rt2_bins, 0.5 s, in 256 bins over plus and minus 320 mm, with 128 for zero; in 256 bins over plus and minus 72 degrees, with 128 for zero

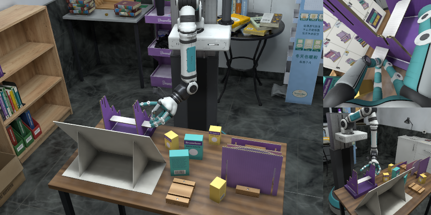R 586 -121 98, 58 -65 -49, -33 36 -87, 9, tips 0 3 141, 110 -36 130, 8 15 152, -7 15 151, -35 -11 147. Base. Camera 1863 261 1035, -81 -21 -54, -21 98 -6

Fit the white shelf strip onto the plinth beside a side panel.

0 128 126 128 130 128 128 255 128 128 128 128 128 128 128 128 128 128 128 128 128 128 128 128 128 128
